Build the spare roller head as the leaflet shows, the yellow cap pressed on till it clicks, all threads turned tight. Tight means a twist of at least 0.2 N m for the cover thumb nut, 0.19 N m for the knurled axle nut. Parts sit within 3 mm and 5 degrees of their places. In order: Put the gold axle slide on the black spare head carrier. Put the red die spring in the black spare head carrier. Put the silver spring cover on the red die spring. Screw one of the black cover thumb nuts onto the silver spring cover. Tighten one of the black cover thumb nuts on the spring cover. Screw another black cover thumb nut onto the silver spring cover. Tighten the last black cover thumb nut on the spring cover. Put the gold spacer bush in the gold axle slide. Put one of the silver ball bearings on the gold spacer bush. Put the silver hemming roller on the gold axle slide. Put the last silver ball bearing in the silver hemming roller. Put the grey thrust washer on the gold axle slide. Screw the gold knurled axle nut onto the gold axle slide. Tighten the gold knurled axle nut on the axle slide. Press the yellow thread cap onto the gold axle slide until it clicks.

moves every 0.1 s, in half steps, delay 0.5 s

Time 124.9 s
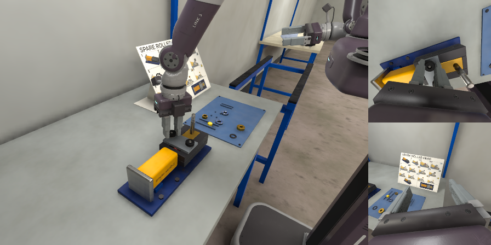C533 R606534478408522531525474593094e662458482 L497593374500600500594500534026e535478367

L503498499498608499500
L503498499500608500500
L503498499500608500500
L503498499500608500500
L503498499500606500500
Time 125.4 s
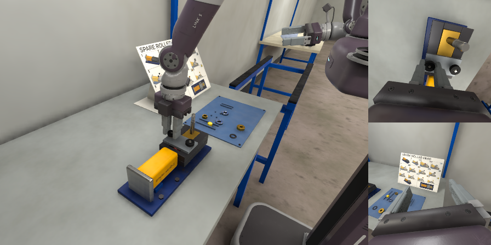C533 R606534478408522531526474593094e662458482 L497593374500600500577500436026e535478367

L503498499499608502500
L503498499499608502500
L503498499498608499500
L503498499498608499500
L503498499499606502500
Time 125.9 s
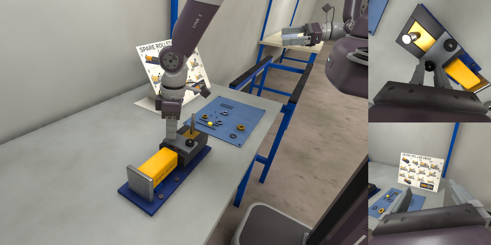C533 R606534478408522531526474593094e662458482 L497594374500600500484500401026e535478367

L503498499499606502500
L503498499499608502500
L503498499499608502500
L503498499499608502500
L503498499499608502500
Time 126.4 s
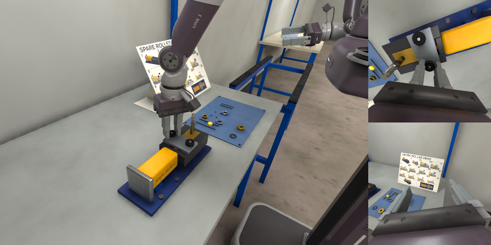C533 R606534478408522531526474593094e662458482 L497594374501600500407501465026e535478367

L503498499499606502500
L503498499499606502500
L503498499500600500500
L503498499500562500500
hold
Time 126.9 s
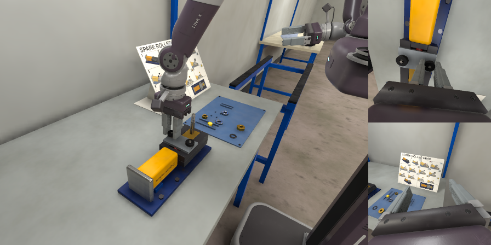C533 R606534478408522531526474593094e662458482 L497594374501600500422500563026e535478367

L503498499500502500500
hold
hold
L503498499500468500510
L503498499500432500507
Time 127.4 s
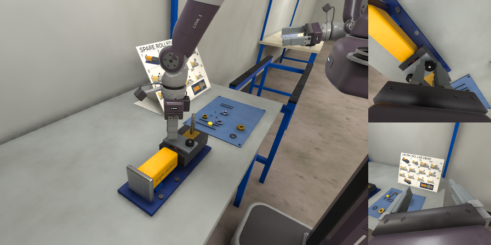C533 R606534478408522531526474593094e662458482 L498594374500600500490500599026e535478367

L503498499500410500500
L500498500500398500500
L500498500500394500500
L500498500500392500500
L501498498500392500500
L503498499500392500500
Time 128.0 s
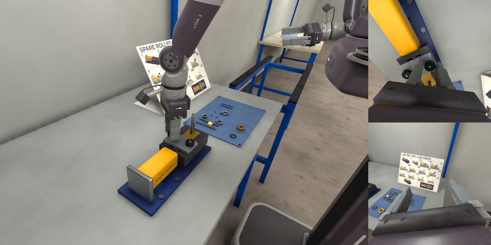C533 R606534478408522531526474593094e662458482 L498594374500600500457500590033e535478367

L503498499500392500500
L502498501500394500500
L502498501500394500500
L501498498500392500500
L501498498502392501500
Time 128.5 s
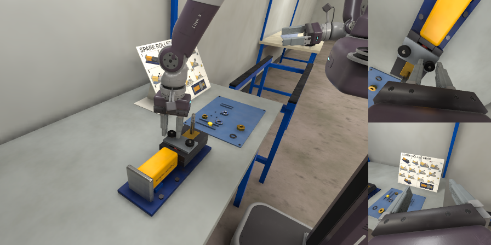C533 R606534478408522531525474593094e662458482 L498594374501600500400501498033e535478367

L503498499502394501500
L503498499500394500500
L503498499500392500500
L502498501500392500500
L502498501500392500500
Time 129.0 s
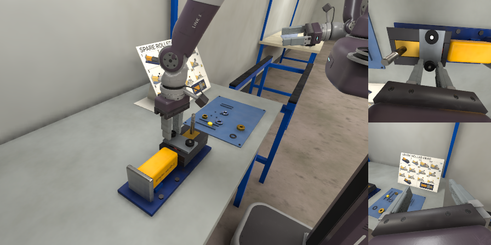C533 R606534478408522531526474593094e662458482 L497594374500600500442500418033e535478367

L501498498502394501500
L501498498502394501500
L503498499500392500500
L502498501500392500500
L502498501500392500500
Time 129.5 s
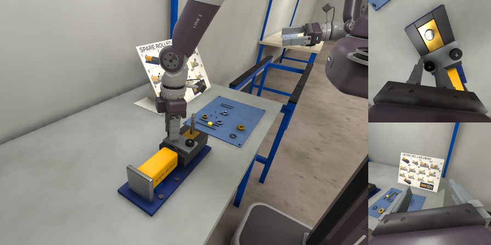C533 R606534478408522531526474593094e662458482 L498594374500600500541500409033e535478367

L503498499500394500500
L501498498502394501500
L501498498502392501500
L503498499500392500500
L503498499500400500500
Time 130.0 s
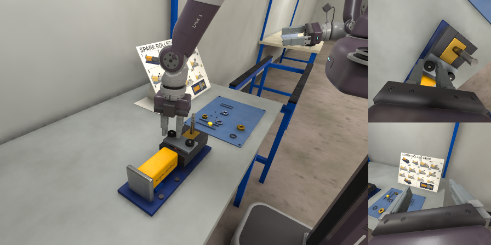C533 R606534478408522531526474593094e662458482 L498594374500600500599500490033e535478367

L502498501500440500500
L502500501500480500500
hold
L501498498
hold
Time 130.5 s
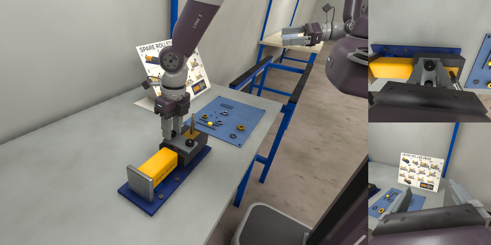C533 R606534478408522531526474593094e662458482 L498594374500600500560500580033e535478367

hold
L503498499499534502483
L503498499499570502500
L503498499500590500500
L503498499498602499500
L503498499498606499500
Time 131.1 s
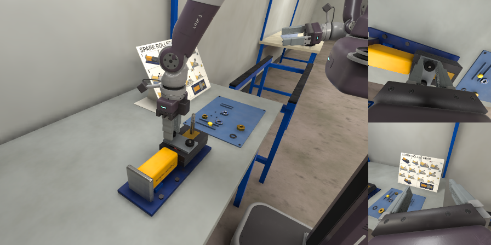C533 R606534478408522531526474593094e662458482 L497594374500600500545500589033e535478367

L503498499500606500500
L503498499500608500500
L503498499500608500500
L503498499500608500500
L503498499500608500500
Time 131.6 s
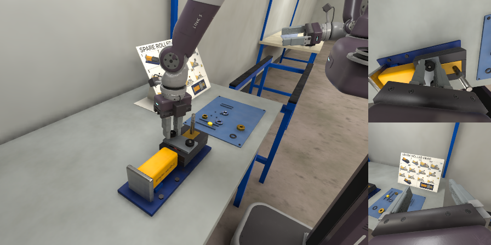C533 R606534478408522531526474593094e662458482 L497594374500600500590500544025e535478367

L503498499500606500500
L503498499499606502500
L503498499499608502500
L503498499498608499500
L503498499498608499500
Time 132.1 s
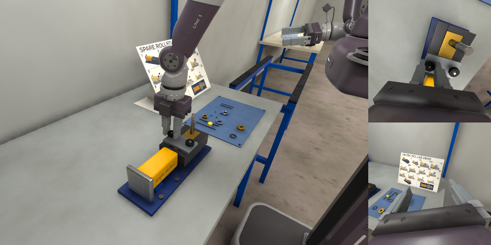C533 R606534478408522531526474593094e662458482 L497594374500600500583500444025e535478367

L503498499500608500500
L503498499500608500500
L503498499497606501500
L503498499499606502500
L503498499499608502500
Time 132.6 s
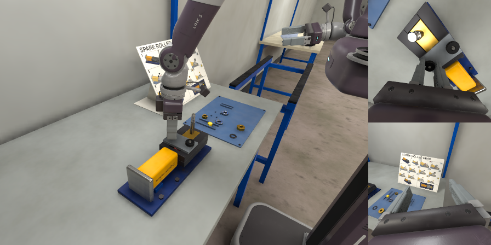C533 R606534478408522531526474593094e662458482 L497594374500600500494500400025e535478367

L503498499497608501500
L503498499497608501500
L503498499500608500500
L503498499500608500500
L503498499500606500500
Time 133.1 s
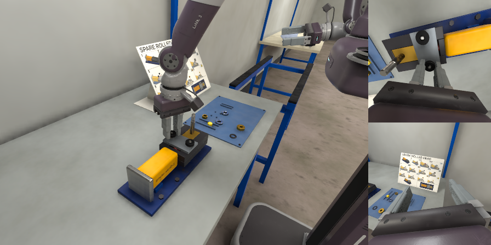C533 R606534478408522531525474593094e662458482 L497594374500600500407500464025e535478367

L503498499500606500500
L503498499499608502500
L503498499499600502500
L503498499500562500500
hold
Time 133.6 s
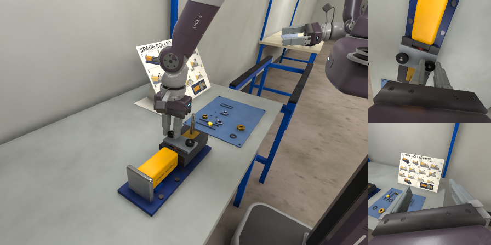C533 R606534478408522531526474593094e662458482 L497594374500600500416500555025e535478367

hold
hold
L503498499500466500510
L503498499500432500507
L500498500500410500500
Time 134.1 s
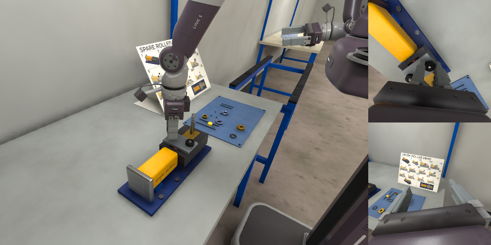C533 R606534478408522531526474593094e662458482 L498594374500600500489500599025e535478367

L500498500500398500500
L503498499500394500500
L503498499500394500500
L501498498502392501500
L500498500502392501500
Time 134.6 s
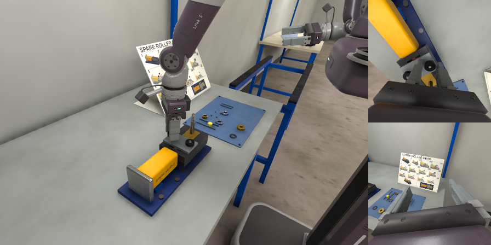C533 R606534478408522531526474593094e662458482 L498594374500600500465500594034e535478367

L502498501500394500500
L503498499500394500500
L503498499500392500500
L503498499501392498500
L503498499503394499500
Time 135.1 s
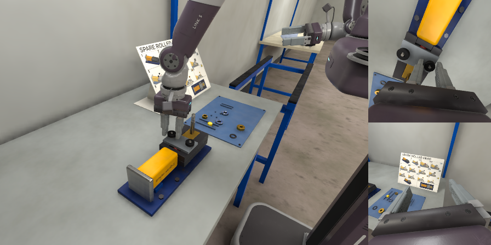C533 R606534478408522531525474593094e662458482 L497594374500600500402500519032e535478367

L501498498502392501500
L501498498500392500500
L502498501500394500500
L502498501500394500500
L503498499500392500500
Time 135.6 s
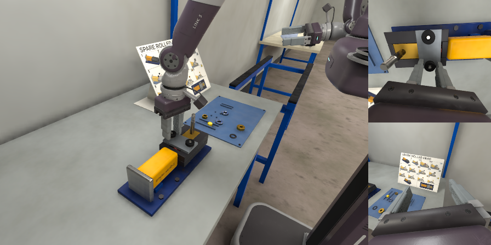C533 R606534478408522531526474593094e662458482 L498594374500600500434500425032e535478367

L503498499502392501500
L503498499502392501500
L501498498500392500500
L500500500500394500500
L502500501500394500500
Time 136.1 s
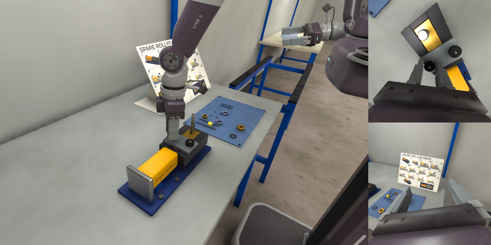C533 R606534478408522531526474593094e662458482 L497594374500600500531500405032e535478367

L503498499500392500500
L503498499502392501500
L503498499502394501500
L503498499500394500500
L500498500500400500500
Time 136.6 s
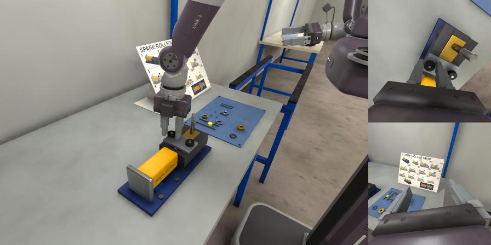C533 R606534478408522531526474593094e662458482 L497594374500600500598500479032e535479367

L500498500500438500500
hold
L503498499
hold
hold
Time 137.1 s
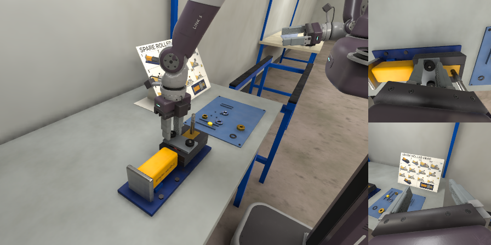C533 R606534478408522531526474593094e662458482 L498594374500600500567499574032e535478367

L503498499499532502484
L503498499499568502500
L500498500500590500500
L502498501500602500500
L502498501500606500500
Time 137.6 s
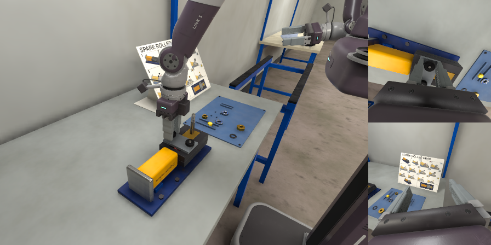C533 R606534478408522531526474593094e662458482 L498594374500600500545500589032e535478367

L502498501500608500500
L502498501500608500500
L502498501499606502500
L502498501499608502500
L502498501500608500500
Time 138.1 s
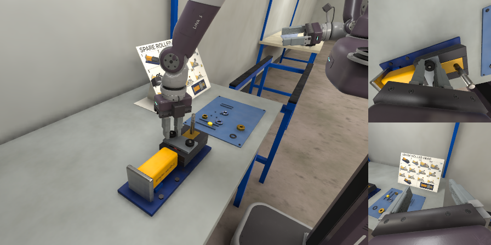C533 R606534477408522531525474593094e662458482 L498594374500600500597500525026e535478367

L502498501500606500500
L504498499500608500500
L504498499500608500500
L504498499500608500500
L504498499500608500500
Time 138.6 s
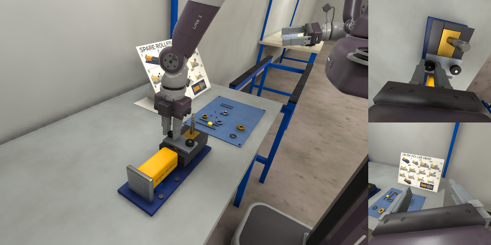C533 R606534478408522531525474593094e662458482 L497594374500600500570500428026e535479367

L504498499499606502500
L503498499499606502500
L503498499498608499500
L503498499498608499500
L503498499497608501500
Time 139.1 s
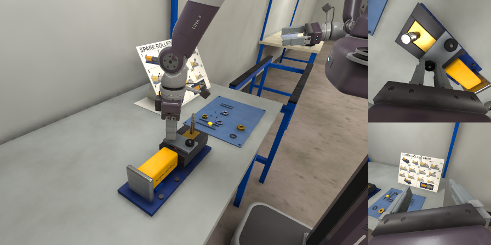C533 R606534478408522531526474593094e662458482 L497594374500600500473500404026e535479367

L503498499499608502500
L503498499499606502500
L503498499499606502500
L503498499499608502500
L501498498499608502500
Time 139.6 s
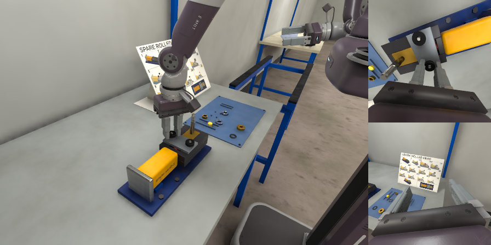C533 R606534478408522531526474593094e662458482 L497594374501600500407501464026e535479367

L501498498500608500500
L501498498500606500500
L501498498499598502500
L501498498499562502500
hold
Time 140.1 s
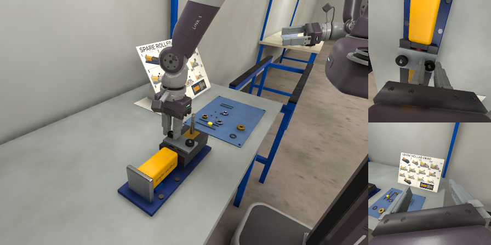C533 R606534478408522531526474593094e662458482 L498594374500600500422500563026e535479367

L501498498500502500500
hold
hold
L501498498500466500510
L501498498500432500507
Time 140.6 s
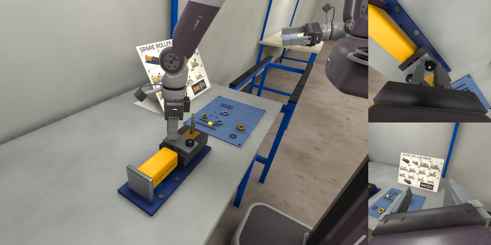C533 R606534478408522531526474593094e662458482 L498594374500600500490500600026e535479367

L503498499500410500500
L502498501500398500500
L502498501500394500500
L503498499500392500500
L503498499500392500500
L503498499502394501500
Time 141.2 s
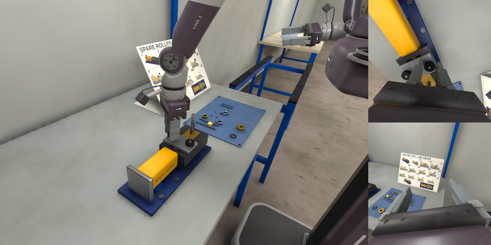C533 R606534478408522531525474593094e662458482 L497594374500600500457500590033e535479367

L503500499502394501500
L503500499500392500500
L500498500500392500500
L500498500500392500500
L503498499501394498500
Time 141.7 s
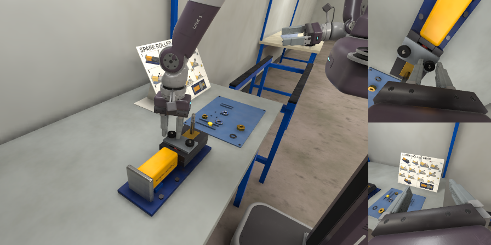C533 R606534478408522531526474593094e662458482 L498594374500600500400500499033e535478367

L503498499502394501500
L503498499502392501500
L503498499500392500500
L501498498500394500500
L500498500502394501500
